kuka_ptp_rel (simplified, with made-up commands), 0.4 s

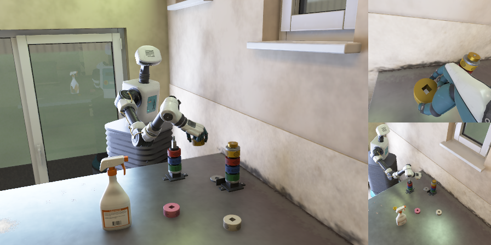R joints 65 25 84 61 -105 4, 629 -259 173, -15 43 -89, 92 40 4, 39, tips 15 10 124, 15 81 125, 6 45 63, -10 43 56, -22 42 50. Torso joints 200. Base. Camera 1416 -1449 665, -57 78 -27, 81 58 -3

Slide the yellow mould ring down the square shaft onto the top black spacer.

PTP_REL {A1 -0.17, A2 11.19, A3 11.61, A4 3.65, A5 -0.15, A6 19.72}
GRIP(23.2)
